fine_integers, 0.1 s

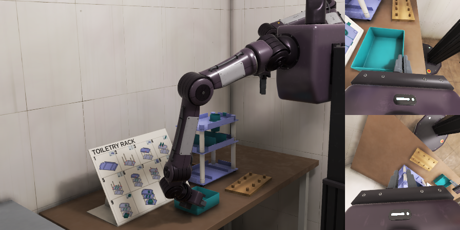R 436 -168 399, 0 0 -100, -79 61 0, 22. L 257 379 48, 15 -80 -58, -98 -19 1, 2. Base. Camera -812 1303 685, 79 -58 -20, -60 -80 -3
43603,-16761,39876,-13853,28148,-11,2160,25730,37866,4761,18236,-15017,9391,240,0,0,0

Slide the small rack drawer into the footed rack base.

43601,-16772,39887,-13844,28134,-3,2160,25216,36416,7062,18214,-15053,9430,0,12,-9,2
